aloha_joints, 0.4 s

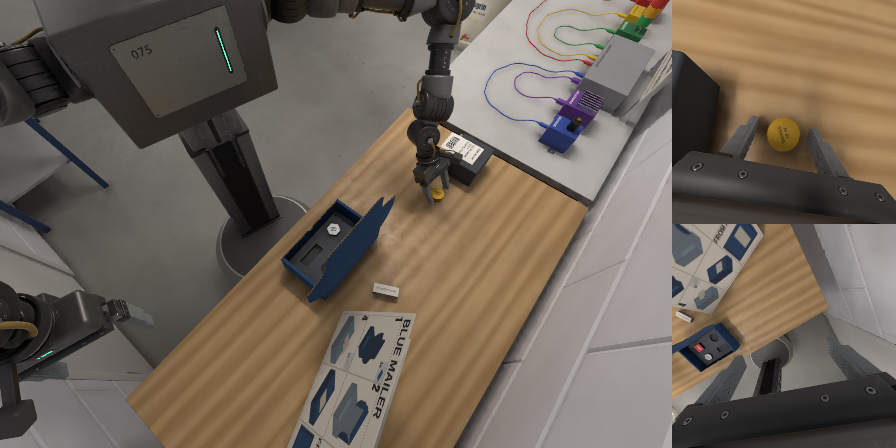R joints 130 29 -121 87 -84 34 140, 557 -300 445, 0 0 -100, 0 -100 0, 110. L joints 70 69 -122 102 -11 -34 -63, 472 503 26, 52 11 -85, 20 -98 0, 68. Torso joints 880. Base. Camera 776 -47 927, -38 22 -90, 53 85 -2
[1.226, 1.206, -2.137, 1.788, -0.189, -0.599, -1.108, 0.62, 2.260, 0.511, -2.106, 1.510, -1.461, 0.597, 2.439, 1.00, 0.880, 0.000, 0.000, 0.000]

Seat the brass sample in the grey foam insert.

[1.226, 1.207, -2.137, 1.789, -0.190, -0.599, -1.107, 0.29, 2.260, 0.511, -2.106, 1.510, -1.461, 0.597, 2.439, 1.00, 0.880, 0.000, 0.000, 0.000]
